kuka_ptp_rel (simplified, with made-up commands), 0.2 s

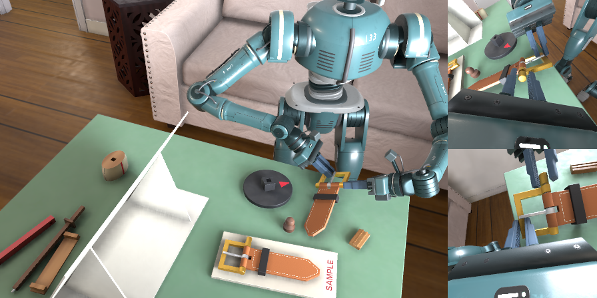R joints 35 53 -64 126 -128 35 1, 386 -45 29, 35 75 -56, 90 -43 0, 12. L joints 52 20 -50 69 -71 86 -114, 470 -2 62, -38 -79 -48, -64 60 -49, 23. Torso joints 431. Base. Camera 1333 -334 979, -74 -4 -67, -5 100 0

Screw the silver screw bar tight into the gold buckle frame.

R: GRIP(0.0)
L: PTP_REL {A1 1.08, A2 0.48, A3 -2.07, A4 -0.48, A5 1.81, A6 -0.87, A7 23.13}
